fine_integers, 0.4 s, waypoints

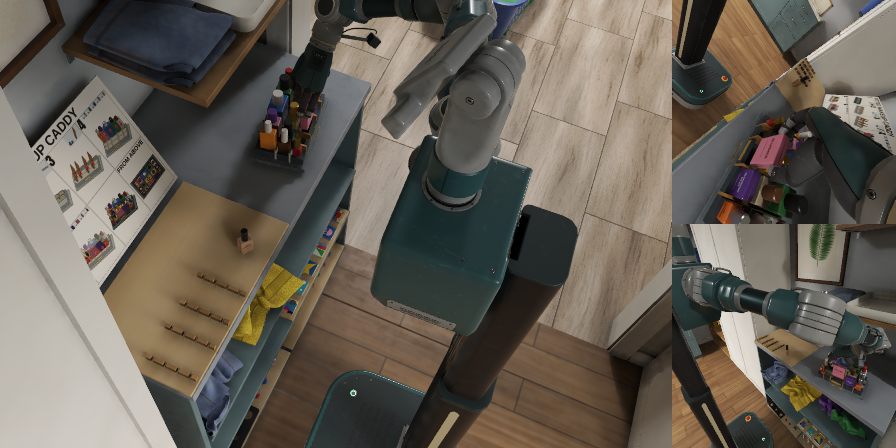R 431 -454 123, 21 3 -98, -13 99 1, 51, tips 15 13 124, 23 79 125, 7 79 125, -10 43 56, -22 41 51. Base. Camera 42 571 1321, 15 -52 -84, -93 -36 6
43130,-45435,12268,-1827,29187,293,5077,1480,1332,12424,2334,7911,12505,695,7908,12520,-1036,4293,5565,-2185,4146,5113,0,0,0

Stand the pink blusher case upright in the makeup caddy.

43134,-45416,11274,-1827,29187,294,3613,1540,2848,12216,2258,7151,12418,680,7120,12340,-1072,4249,5578,-2110,4061,5204,-1,20,4
